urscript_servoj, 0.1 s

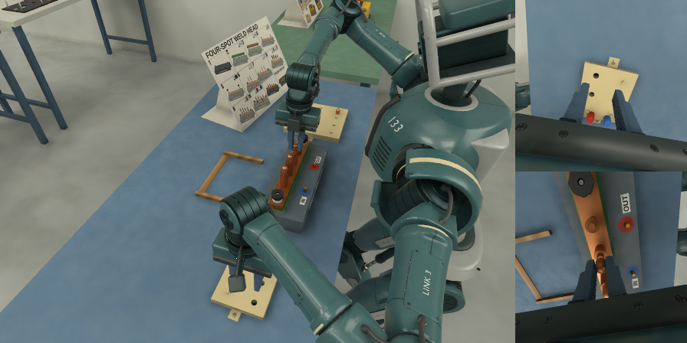R joints 118 20 -104 112 -67 77 -4, 352 -25 139, 0 0 -100, -100 0 0, 15. L joints 113 90 -102 122 -84 100 -58, 329 402 121, 0 1 -100, 100 1 0, 35. Torso joints 348. Base. Camera 184 723 736, 26 -69 -68, -94 -35 -1
servoj([2.0550, 0.3499, -1.8178, 1.9616, -1.1658, 1.3454, -0.0642]) # right
rq_move(221) # right
servoj([1.9722, 1.5733, -1.7726, 2.1228, -1.4738, 1.7493, -1.0075]) # left
rq_move(173) # left
set_torso([0.348])
set_base([0.000, 0.000, 0.0000])

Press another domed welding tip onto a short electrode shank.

servoj([2.0551, 0.3503, -1.8172, 1.9605, -1.1656, 1.3463, -0.0659]) # right
rq_move(255) # right
set_base([0.000, 0.000, 0.0003])
